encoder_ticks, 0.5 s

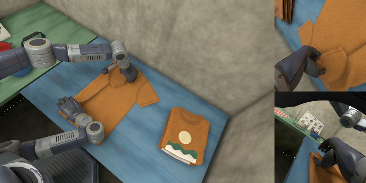R joints -92 45 118 109 34 -115 -103, 305 64 816, 4 64 -77, 5 77 64, 38, tips 15 20 124, 21 74 125, 4 73 125, -13 74 122, -28 76 109. L joints -11 80 -79 26 73 -68 -64, 659 -22 816, 35 47 -81, 0 87 50, 38, tips 15 -20 124, 21 -73 125, 4 -73 126, -13 -74 122, -27 -75 109. Torso joints 499. Base. Camera 214 -353 1531, 48 25 -84, 60 -79 11
1001,2565,3396,3284,2431,739,880,38,15,20,124,21,74,125,4,73,125,-13,74,122,-28,76,109,1924,2956,1150,2349,2875,1279,1324,38,15,-20,124,21,-73,125,4,-73,126,-13,-74,122,-27,-75,109,499,0,0,2048

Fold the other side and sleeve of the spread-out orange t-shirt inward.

989,2497,3352,3327,2437,737,947,39,15,20,124,21,74,125,5,73,125,-13,74,122,-28,76,109,1897,2962,1173,2330,2889,1296,1355,38,15,-20,124,21,-73,125,4,-73,126,-13,-74,122,-27,-75,109,500,0,0,2048
